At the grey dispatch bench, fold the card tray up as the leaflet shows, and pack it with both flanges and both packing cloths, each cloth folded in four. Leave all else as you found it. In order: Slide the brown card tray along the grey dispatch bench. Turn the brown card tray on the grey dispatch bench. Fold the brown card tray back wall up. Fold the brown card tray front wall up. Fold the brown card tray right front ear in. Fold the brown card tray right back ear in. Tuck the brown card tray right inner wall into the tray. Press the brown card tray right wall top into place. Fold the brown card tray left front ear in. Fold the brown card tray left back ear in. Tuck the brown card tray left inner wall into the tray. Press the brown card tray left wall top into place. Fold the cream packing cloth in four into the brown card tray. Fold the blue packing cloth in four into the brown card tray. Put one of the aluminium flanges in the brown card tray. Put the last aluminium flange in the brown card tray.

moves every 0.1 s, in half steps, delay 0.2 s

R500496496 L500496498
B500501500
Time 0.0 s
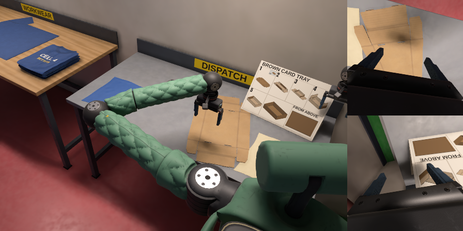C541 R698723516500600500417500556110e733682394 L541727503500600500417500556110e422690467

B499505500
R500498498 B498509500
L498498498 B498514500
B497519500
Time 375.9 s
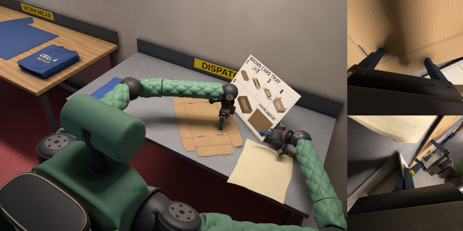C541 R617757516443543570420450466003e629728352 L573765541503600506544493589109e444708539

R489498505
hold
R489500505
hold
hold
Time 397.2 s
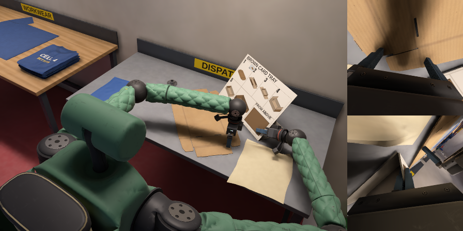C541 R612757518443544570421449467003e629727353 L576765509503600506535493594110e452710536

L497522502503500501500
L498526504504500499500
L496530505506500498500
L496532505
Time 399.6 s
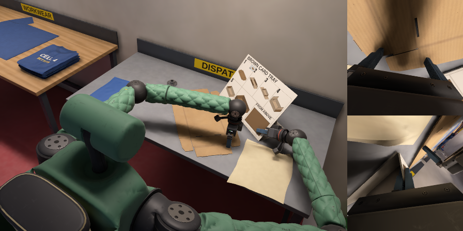C541 R612757517443544570420449467003e629727353 L576765509503600506535493594110e452710536

L496532505
R490496499
R488496501
R487496499
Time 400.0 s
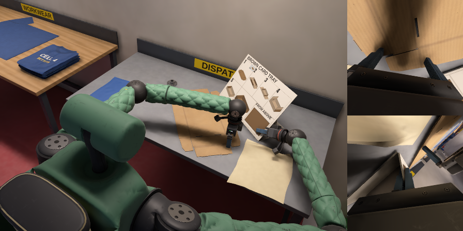C541 R612757517444544570420450468003e629727353 L576765509503600506535493594110e452710536

R487494499 L498534504
hold
hold
R490498499
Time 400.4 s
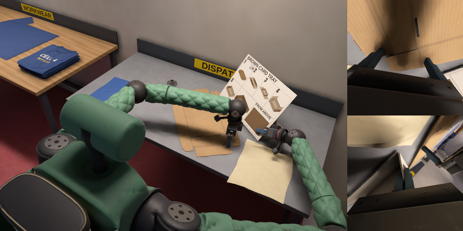C541 R611757517444544570420450468003e629726353 L576765509503600506535493594110e452710536

hold
hold
hold
hold
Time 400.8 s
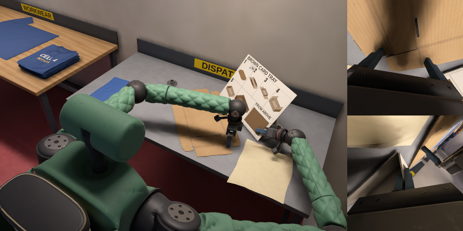C541 R611757517444544570420450468003e629726353 L576765509503600506534493594110e452710536

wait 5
L498534504
hold
hold
hold
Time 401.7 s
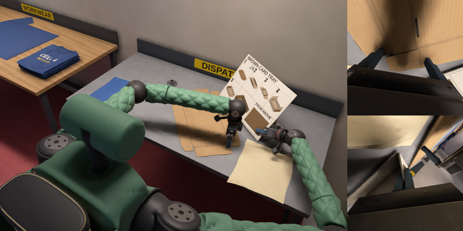C541 R611757517444544570420450468003e629726352 L576765509503600506534493594110e452710536

hold
hold
hold
hold
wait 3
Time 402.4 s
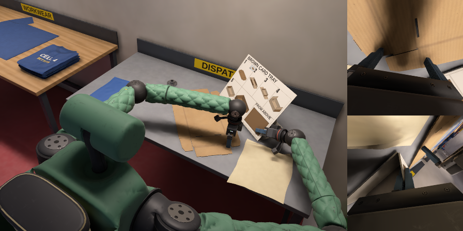C541 R611757517444544570420450468003e629726352 L576765509503600506534493594110e452710536

hold
R490496499
hold
R487496499
R487496499
R486494497 L498536504
R484496498
R484496498
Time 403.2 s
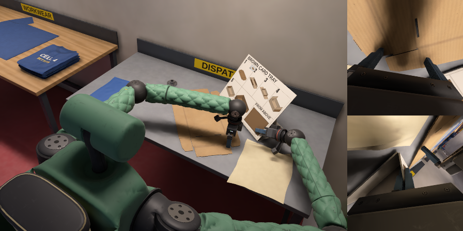C541 R610756517445544571419450469003e629726352 L576765509503600506534493594110e452710536

hold
R484496498
hold
R484498498
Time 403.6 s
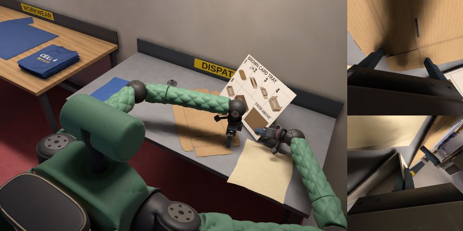C541 R610756517445544571419450469003e630726352 L576765509503600507534493594110e452710536

hold
hold
hold
hold
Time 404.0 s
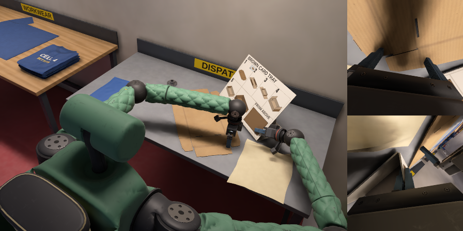C541 R609756517445544571419450469003e630726352 L576765509503600507534493594110e452710536

hold
hold
hold
hold
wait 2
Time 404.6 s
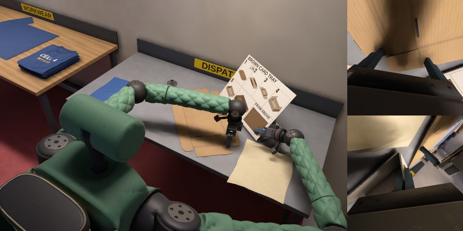C541 R609756517445544571419450469004e629726352 L576765509503600506534493594110e452710536

hold
hold
hold
hold
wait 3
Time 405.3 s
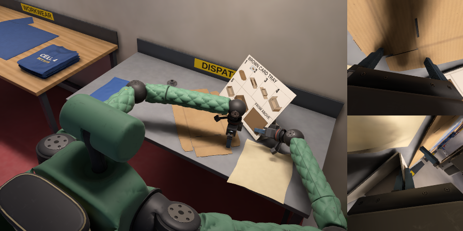C541 R609756517445544571420450469004e629726352 L576765509503600506534493594110e452710536

hold
R489496498
hold
R486496497
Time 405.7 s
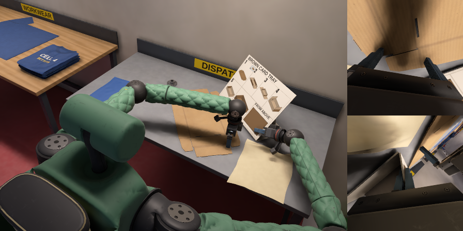C541 R609756517445544571419450469004e629726352 L576765509503600506534493594110e452710536

hold
R486496497
R485498496
R483498497
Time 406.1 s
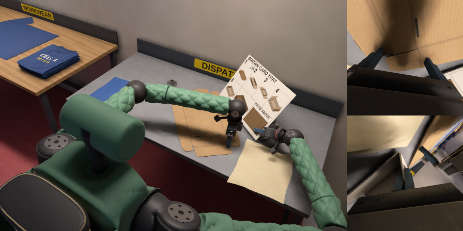C541 R609755516445544571419450469004e630726351 L576765509503600507534493594110e452710536

R483498497
R483496497
L499536506
hold
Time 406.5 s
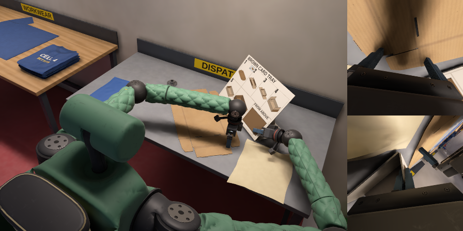C541 R607756516446545572418451470003e630725351 L576765508502600505534494594110e452710536

hold
hold
hold
hold
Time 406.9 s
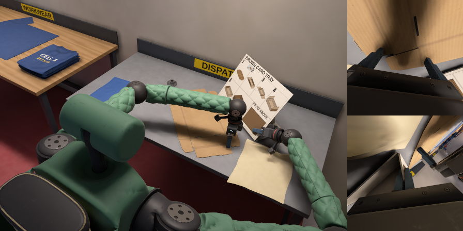C541 R607755516447545571418451470003e630725351 L576765508502600503535496594110e452711535

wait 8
R496496498
R499496498
R502496499
R504496499
R509496499
R509496499
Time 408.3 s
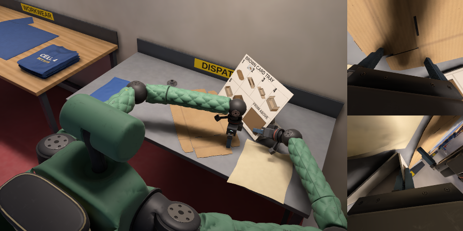C541 R607755516446545571418451469003e630725351 L576765508502600503535496594110e452711535

R509494499
R509494499
R510494501502498499500
R510496501
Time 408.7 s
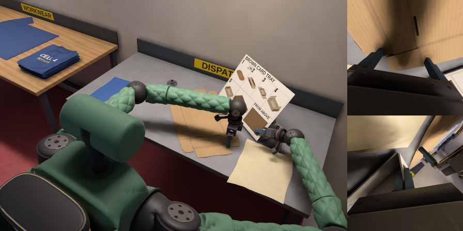C541 R609756516445545570419451468003e630726351 L576765508502600503535496594110e452711535

R510496501
R509498499
R509496499504500499500
R510496501
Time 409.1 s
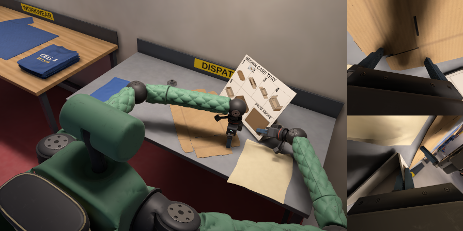C541 R612756516444546569419451468003e630726352 L576765508502600503535496594110e452711535

R510496501
R510496501
R510494501
R507496500
